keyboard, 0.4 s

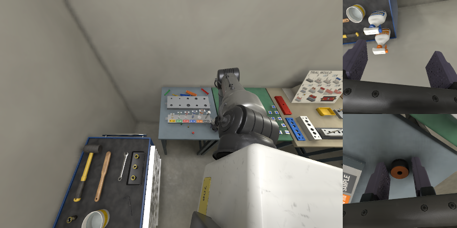R 367 897 388, 0 100 0, 63 0 -77, 37. L -326 245 -470, 0 100 0, -32 0 -95, 94. Base. Head -71 60. Camera 919, 0 86 51, 100 0 0

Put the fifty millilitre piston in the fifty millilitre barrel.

R> x15
